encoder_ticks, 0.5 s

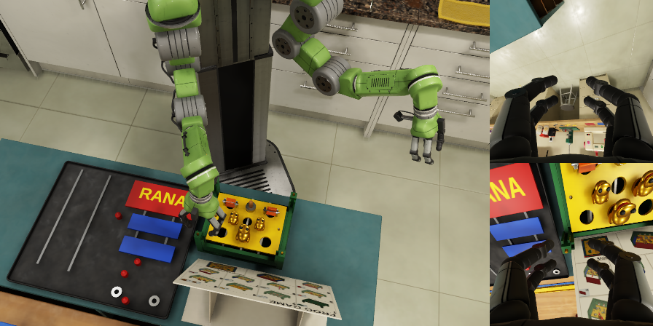R joints 6 -27 79 68 113 151 57, 465 -257 172, 10 -8 -99, 62 78 0, 51, tips 18 -34 147, 18 34 147, -18 34 147, -18 -34 147. L joints 31 -23 83 70 132 132 48, 480 432 256, 37 21 -90, -60 80 -5, 43, tips 18 30 146, 18 -29 146, -18 -30 146, -18 29 146. Torso joints 717. Base. Camera 980 -287 1363, -49 15 -86, 30 96 0
2121,1744,2946,2824,3332,3771,2697,51,18,-34,147,18,34,147,-18,34,147,-18,-34,147,2396,1788,2989,2848,3545,3554,2597,43,18,30,146,18,-29,146,-18,-30,146,-18,29,146,717,0,0,2048

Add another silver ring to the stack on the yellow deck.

2312,2018,2725,2740,3343,3722,2925,51,18,-33,147,18,34,147,-18,34,147,-18,-33,147,2395,1787,2989,2849,3545,3555,2597,43,18,29,146,18,-30,146,-18,-30,146,-18,29,146,717,0,0,2048
